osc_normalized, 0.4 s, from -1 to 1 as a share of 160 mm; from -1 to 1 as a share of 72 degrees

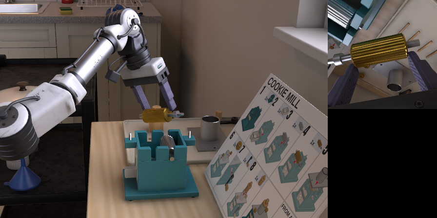R 813 -129 166, 38 -9 -92, -49 82 -28, 74. Base. Camera 419 -1105 554, 36 86 -35, 93 -38 2

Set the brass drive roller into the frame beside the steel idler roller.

[-0.112, -0.197, 0.103, 0.063, -0.125, -0.179, -0.16, 0.000, 0.000, 0.000]
